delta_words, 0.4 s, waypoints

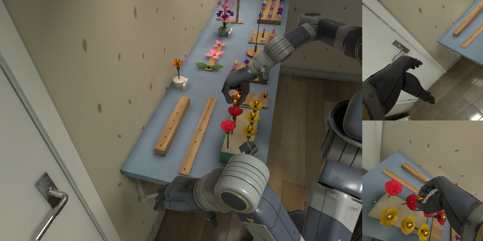R 153 641 774, 0 100 0, -95 0 32, 18, tips 15 30 125, 23 64 125, 6 63 125, -10 40 64, -21 40 57. L -18 569 314, 0 100 0, 84 0 -54, 96, tips 15 12 123, 21 -106 124, 4 -106 125, -13 -107 122, -28 -104 102. Base. Camera 872, -4 69 73, 100 6 0

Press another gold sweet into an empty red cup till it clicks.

R right 3 down 18 near 5 tipleft 2 close 3t500502499i500499500m500499500r500500501l500500500 L right 0
